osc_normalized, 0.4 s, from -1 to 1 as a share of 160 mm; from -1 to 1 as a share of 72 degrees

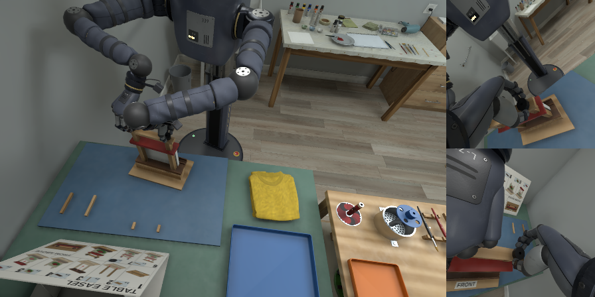R 538 -56 297, 0 0 -100, 98 -22 0, 25, tips 15 27 124, 24 66 125, 6 68 125, -10 43 56, -22 42 51. L 518 79 295, 0 0 -100, 97 25 0, 26, tips 15 -27 124, 24 -67 125, 7 -68 125, -10 -43 56, -22 -42 51. Base. Camera 920 458 922, -57 -22 -80, -43 90 6

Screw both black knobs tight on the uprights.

[-0.001, -0.004, -0.005, -0.002, 0.002, 0.507, 0.10, -0.001, -0.052, 0.000, 0.000, 0.050, 0.006, 0.000, 0.047, 0.001, 0.002, -0.015, 0.035, -0.004, -0.002, 0.024, -0.005, -0.001, -0.003, 0.003, -0.001, 0.510, 0.09, 0.000, 0.061, 0.000, 0.000, -0.050, 0.000, 0.000, -0.051, 0.000, 0.001, 0.016, 0.041, -0.001, 0.005, 0.031, 0.000, 0.000, 0.000]
